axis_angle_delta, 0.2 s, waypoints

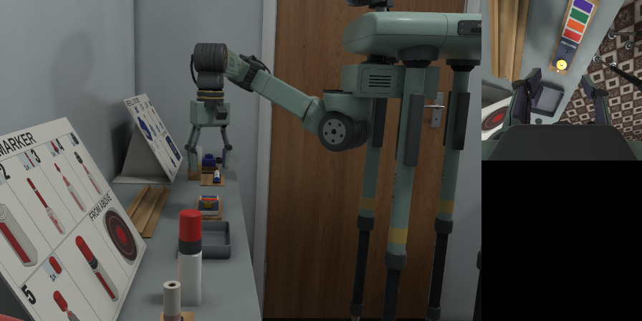R 579 164 143, 0 1 -100, -91 -41 0, 70. Base. Camera 490 1203 359, 1 -98 -20, -100 -2 3

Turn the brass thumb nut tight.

done
